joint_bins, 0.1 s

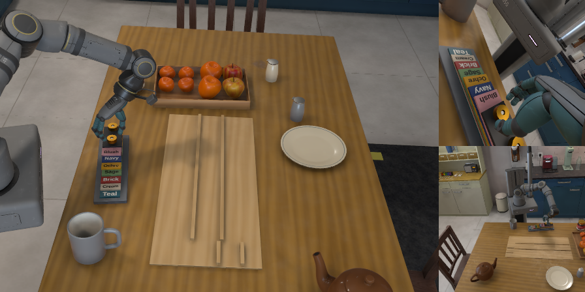R joints -70 72 -58 82 -125 -99 -14, 359 219 83, 0 0 -100, -96 -27 0, 36, tips 13 15 104, 20 64 105, 6 64 105. Torso joints 563. Base. Camera 292 -963 1027, 23 73 -64, 96 -26 5

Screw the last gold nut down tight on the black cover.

116 128 128 133 113 142 100 115 128 128 128 128 128 128 128 128 128 128 128 128 128
